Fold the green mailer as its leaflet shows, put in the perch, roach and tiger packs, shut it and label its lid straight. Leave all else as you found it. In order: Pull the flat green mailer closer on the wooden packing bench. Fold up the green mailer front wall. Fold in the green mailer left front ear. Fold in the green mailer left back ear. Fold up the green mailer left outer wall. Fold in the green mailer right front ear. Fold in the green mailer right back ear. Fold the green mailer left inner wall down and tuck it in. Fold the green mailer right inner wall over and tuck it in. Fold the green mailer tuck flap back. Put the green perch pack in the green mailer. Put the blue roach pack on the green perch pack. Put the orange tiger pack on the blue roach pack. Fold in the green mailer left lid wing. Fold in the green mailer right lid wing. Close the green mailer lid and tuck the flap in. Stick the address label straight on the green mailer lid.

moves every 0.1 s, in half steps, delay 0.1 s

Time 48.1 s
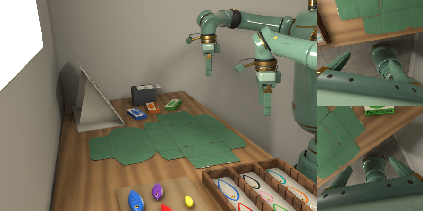C516 R548576611501600500516500599110e586524673 L578590514500600500516500599110e615543452

hold
R502492500e504486499 L502494500
R502478500e509462495 L502480500e502486500
R502460500500500502500e517440492 L502462500500500502500e502474502
R504448499e521430489 L502450500e502468502
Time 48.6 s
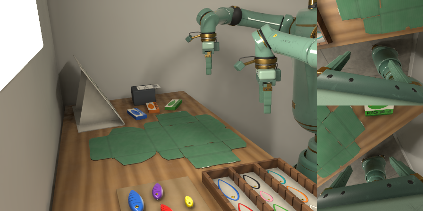C516 R548573611501600500516500599110e587520672 L578587514499600501516500599110e615542452

R504444499e521430489 L502446500e500466502
R500456502e515444490 L502456500e500468502
R500468502e511460492 L500466502e500474502
R500466500e511458490 L500464502e500470502
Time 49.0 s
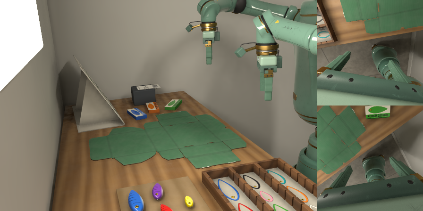C516 R548563611500600500516500599110e591506670 L578577514499600501516500599110e615535453

R500464500e511454490 L500464500e500466502
R500466500e511458490 L500468500e500468502
R500474500e507466491 L500474500e501472504
R498488500e505474493 Le504476501
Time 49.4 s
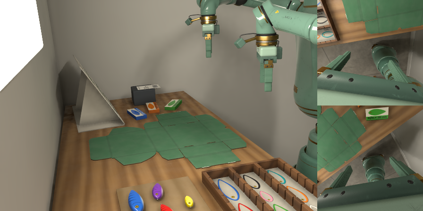C516 R548556611500600500516500599110e593497668 L578570514499600501516500599110e615529453

L500496500500500498500
hold
R500500500500500498500 L500498500500500500500
hold
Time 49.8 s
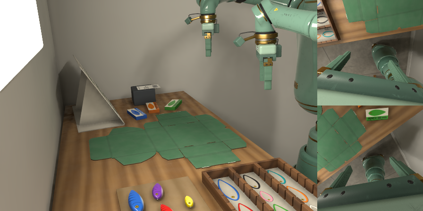C516 R548556611500600500516500599110e593494667 L578569514500600500516500599110e615526454

hold
B501500506
B504501520
R500498500 B508502536
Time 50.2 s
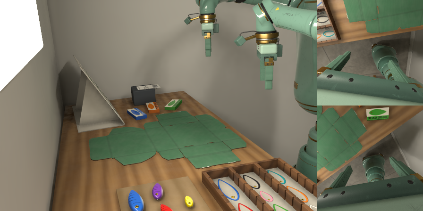C516 R547556609501600500515500599110e593494666 L579569513500600500515500599110e616526453

B511502550
B512503561
B513503568
B515503571
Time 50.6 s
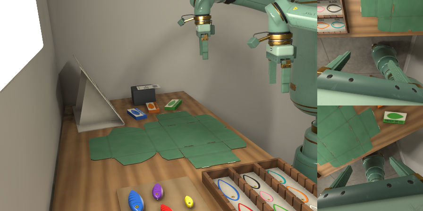C516 R540556590501600500499500600110e578494655 L585569499500600500499500600110e630526447

B515503569
B513503563
B511503554
B508502540
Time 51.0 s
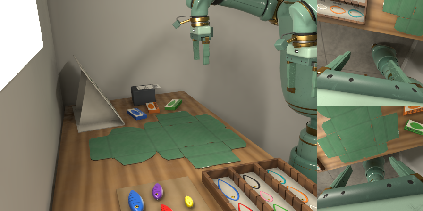C516 R535556564501600500480500598110e559494634 L597569484500600500480499598110e652526441

B505501524
hold
hold
hold
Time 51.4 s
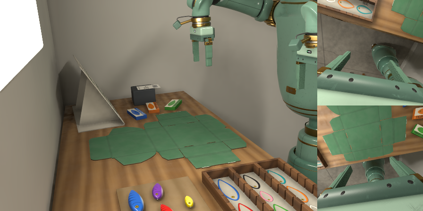C516 R535556555501600501474500597110e553494625 L602569480499600500474499597110e662526440

hold
L500500500
hold
hold
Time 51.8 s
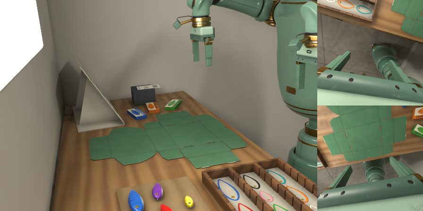C516 R535555556501600500474500597110e553494625 L602569480499600500474500597110e661526440

hold
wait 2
R502500498498502498500
R507502493494506497500
R510504484489512493500e499502504
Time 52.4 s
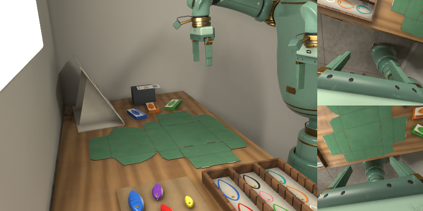C516 R535556555501600500474501597110e553494626 L602569480499600500474500597110e661526440

R515504478484518488500e499502506
R520502469479524483500e495512511
R523502462477532477500e493516509
R524498456472538474500e494516513
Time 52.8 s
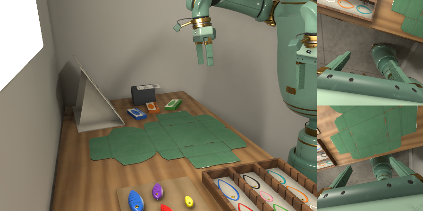C516 R538556551509599488487513598110e552496627 L602569480499600500474500597110e661526440

R525490448469546468500e490520518
R526484442466554458500e491524519
R519472437465562450500e493522525
R513462438464568442500e491526523
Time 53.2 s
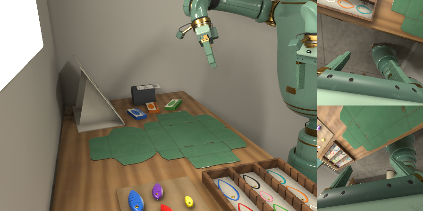C516 R543555540523590463525531592110e551499630 L602569480499600500474500597110e661526440

R501450437464572432500e493526525
R485440439463578422500e491534525
R464434446464582414500e494532531
R444432459466584404500e494534531
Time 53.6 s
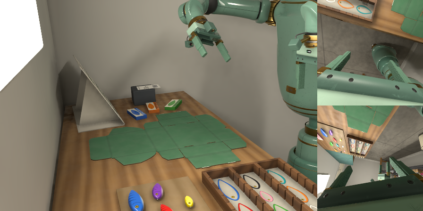C516 R543545526531563428580524555110e550505634 L602569480499600500474500597110e661526440

R421432473467586396500e497534533
R400442492466586388500e497540535
R380456511463586382500e499538535
R369476532463584380500
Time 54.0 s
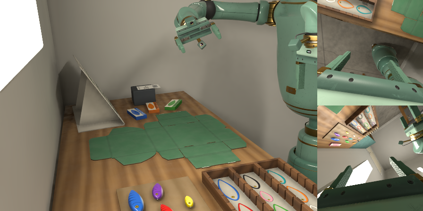C516 R528532520510526404592460499110e549511640 L602569480499600500474500597110e661526440

R364500553461584378500
R365528573459584379500
R373554590459582381500
R387576605460582384500e506530531
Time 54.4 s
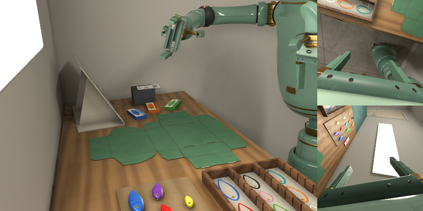C516 R500531530464510407517403483110e549518647 L602569480499600500474500597110e661526440

R409592612461582392500e506526527
R432606617462582398500e508526529
R456614619465580406500e508526527
R478614616470578413500e507522523
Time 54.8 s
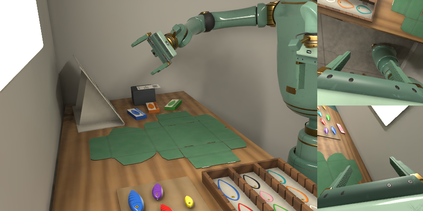C516 R481547549434527430448417517110e550525653 L602569480499600500474500597110e661526440

R499610609475574421500e507520521
R516602601478570430500e507518519
R529592591483564440500
R536580582489558447500
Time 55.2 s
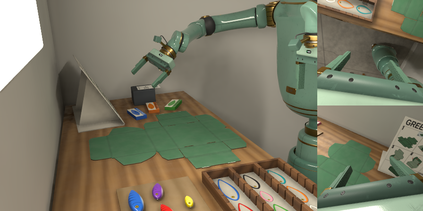C516 R478573575431561462436471571110e552529658 L602569480499600500474500597110e661526440

R538568571493552452500
R537554559496544460500
R535542548498536468500
R532532538499528476500e505510507
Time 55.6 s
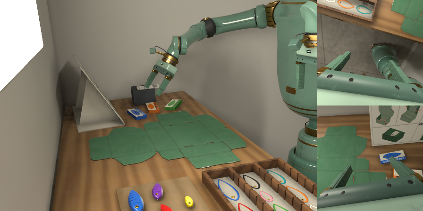C516 R486588590445581481461495592110e554531662 L602569480499600500474500597110e661526440

R524522527500520484500e505510505
R514514516501514490500e502506502
R507506507
hold
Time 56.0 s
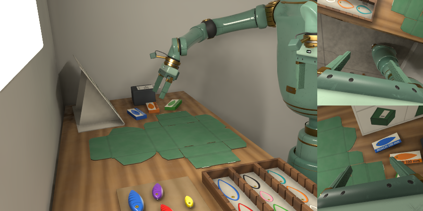C516 R491593596454588489477500597110e555533663 L602569480499600500474500597110e661526440

hold
hold
hold
R498502498500500500487 L458512502499500506486
R494504499500500500473 L416526506496500513473
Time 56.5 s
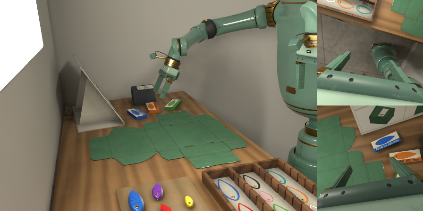C516 R491593596454588489477500597110e555533663 L602569480499600500474500597110e661526440

R492508499 L396532509496502517500
R492506499500500500487 L396530507496502517487
R494504499 L398530506496500517500
R494504499500500500487 L396530509495500519486
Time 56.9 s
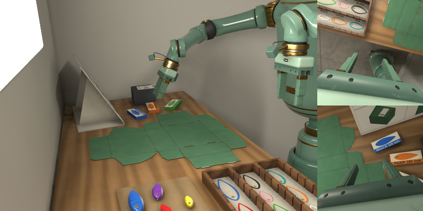C516 R489595596454588489477500597070e554534662 L582575481490599498475499597070e646537442

R494506499 L396530509495502519500e435560537
R494506497500500500486 L396530509495502519486
R492506499 L396532509497500519500
R492506499500500500487 L398530506497500519487
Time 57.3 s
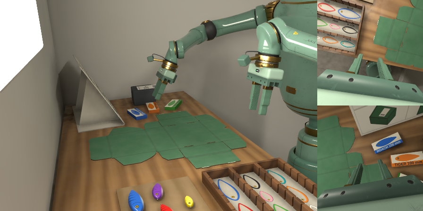C516 R488596596454588489477500597045e554535660 L563581482480598495475500597043e632549450

R494510499 L398530506495502519500
R494512497500500500488 L396530509495502519488
R494514497 L398534508494500517500
R494516499500500500491 L402538506496500517492
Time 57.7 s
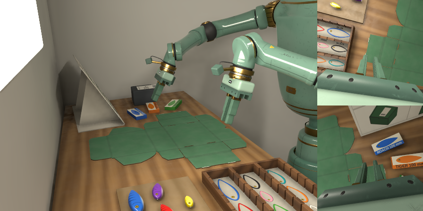C516 R486598595455588489477500597018e554536658 L538589484468594493476500597017e620558461

R494524501 L406548507496502517500
R494532499500500500491 L408556507496502515492
R494536499 L412562506496500513500
R496534499 L420560505498500512500
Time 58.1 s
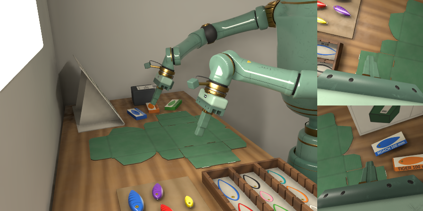C516 R484603595455589489477500597000e553539656 L518599485459591490477500597000e610562472

R498520500 L452536503
L484510500
R502498500 L498498500499500504500
hold
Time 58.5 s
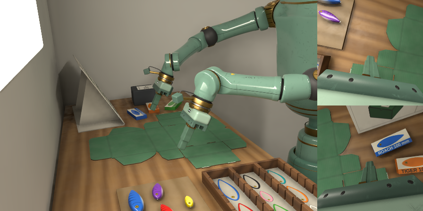C516 R483608595455589489477500597000e554541654 L507607486455589490477500597000e604562480

hold
R498526498 L504516497
R497552494 L506532497
R499550496498498502500 L505540495
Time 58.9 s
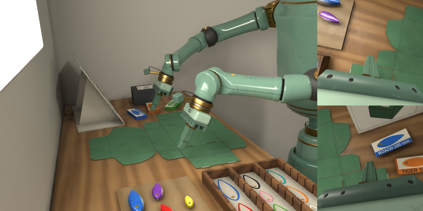C516 R483609595455588489477500597000e554542653 L507608486454588489477500597000e604563480

R500532498 L504538497
R502514502 L504532499
R502504500 L504526499
L502514498
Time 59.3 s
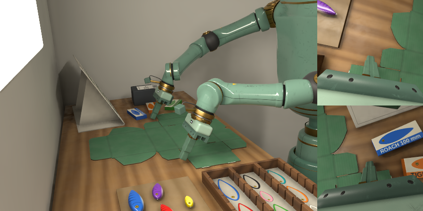C516 R483618594454588489476500597000e555546651 L508617485454588489477500597000e605565481

L500504500
hold
hold
R500504500 L500504500
R500508500 L500506500
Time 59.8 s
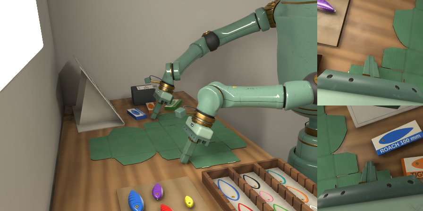C516 R483618594454588489476500597000e555546651 L509619485454588489477500597000e605565481

hold
hold
R510506503 L510506503
R523504507 L523504507
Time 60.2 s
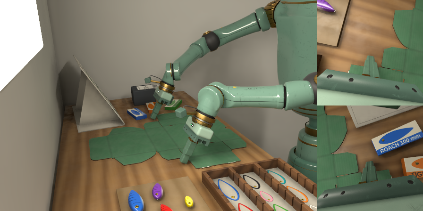C516 R483618594453588488476500597000e555546651 L509619485453588489477500597000e605566481

R538504509e504494528 L538504509
R548504511 L548504511
R554504513 L556504512
R559504514 L563504515501498496500
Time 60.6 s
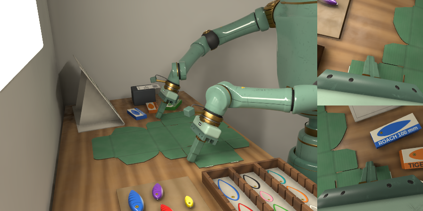C516 R490618596453587488476500597000e556546657 L515618487453588489477500597000e611569478

R564504513 L569504517
R569504515502498498500 L575504516
R569504517 L577504515
R569504517501498496500 L575506516500498498500
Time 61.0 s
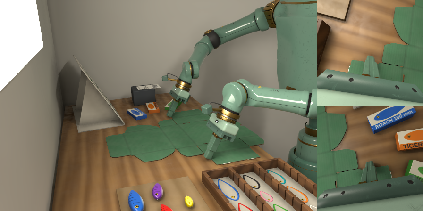C516 R503618598453587488476500597000e559546665 L529618490454588489476500597000e621573472

R567504515 L571506516e549506477
R560504514500498498500 L569506517
R554504513 L560506514
R550500509501500496511e508494517 L546500510503500495500
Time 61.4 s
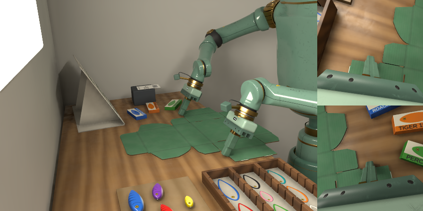C516 R514618601453587488475500597000e563546672 L541618493453587488475500597000e632574467

R544474494502500498500e499486508 L517470506516500498500
R543444476500500500530e492480499 L488438500530500500500
R557438462498500502500 L477432497544502500500
R576450455499500504516 L475442497555502500500
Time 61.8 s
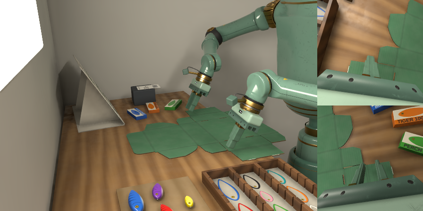C516 R524611599453587487475500597030e563544675 L545610494454589502475485596000e635572464

R585472446499500506500 L474454500559504502500
R586490437499500506515 L467462499561502504500
R583504430499500506500e481538424 L459476498561502504500
R581512428499500506514e484544413 L453486496561502504500
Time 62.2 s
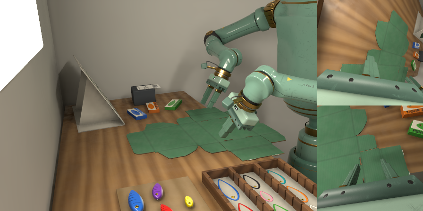C516 R542606587449585486475500597061e561547667 L538602494453579539477447581000e635567460

R579518428499500504500e493550408 L449492497561502504500
R579520428499500504515e505556404 L447496497559502504500
R579518428499500506500e515556403 L447496495559502504500
R575516433499500504500e521552408 L451496495555500504500
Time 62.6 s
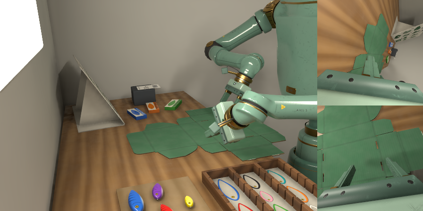C516 R557609573446583486475500597090e559557648 L529601493453558567479419555000e626570466

R548510457 L469498498535500503500
hold
hold
R500498502
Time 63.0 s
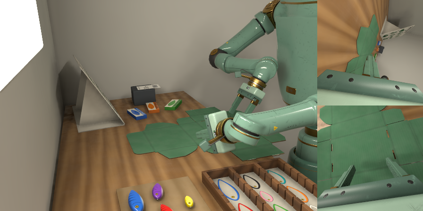C516 R567612564445582486475500597090e562565636 L522600493453537580481407532000e615568473

hold
hold
R500516498500500502500
R498532498
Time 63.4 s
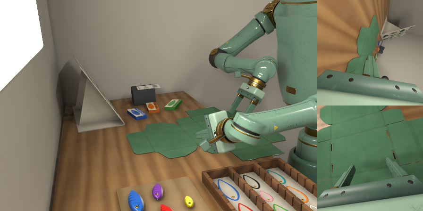C516 R567612564445582485475500597090e562565636 L522601493453537580481407532000e616569473

R500534498
R500526500
R500520500
R498518500
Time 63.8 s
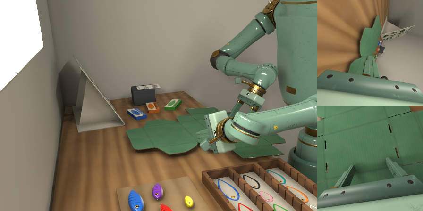C516 R566618564444582485475500597090e564567636 L522601493453538580481407532000e616569473

R498514500 L500498500
R498512500
R498508500
hold
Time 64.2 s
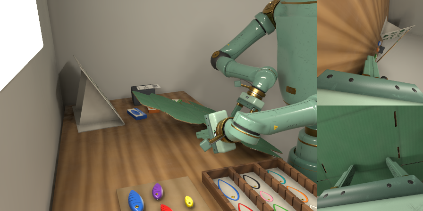C516 R566621564444582486475500597090e564567636 L522600493453538580481407532000e616569473

hold
L491508525506500503500
L481514553513502508500
L477512568518502510500
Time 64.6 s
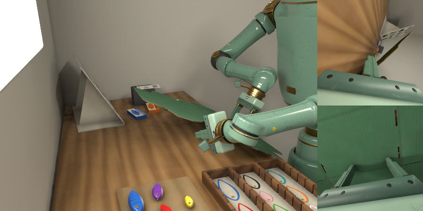C516 R566621564444582486475500597090e564567636 L521602496452534581482406529000e615569474

L479504568518500510500
L483502569516500510500
L485502565516500510500
R498492500e494492499 L491502540
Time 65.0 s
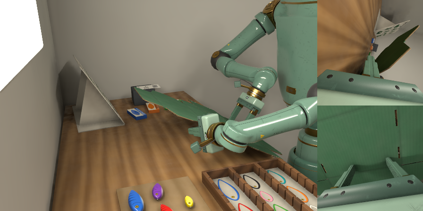C516 R566621564444582486475500597090e564567636 L517603509451522584489402519000e611573483

R496482501e492490499 L496500515
R494470497498500502500e492488499
R487464496499500504500
R462466491498500512500
